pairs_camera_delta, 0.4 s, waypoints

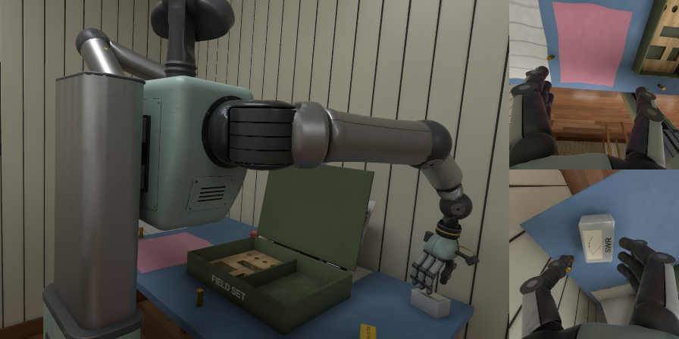R 511 321 936, -12 96 24, -90 -1 -44, 74, tips 0 -47 145, 23 44 146, 0 44 146, -23 44 146. L -291 -10 1222, -7 99 10, 70 12 -70, 126, tips 0 76 145, 23 -74 147, 0 -74 147, -23 -74 147. Base. Camera 1266, 7 -99 -11

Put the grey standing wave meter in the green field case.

R: position x=-9 y=+21 z=-6 grip=+1 thumb thumb_x=+0 thumb_y=+0 thumb_z=+0 index index_x=+0 index_y=+0 index_z=+0 middle middle_x=+0 middle_y=+0 middle_z=+0 ring ring_x=+0 ring_y=+0 ring_z=+0 | L: position x=+0 y=+0 z=+0 rotation rx=-0.1 ry=+0.0 rz=+0.0 | base forward=+0 left=+0 turn_left=+0.0
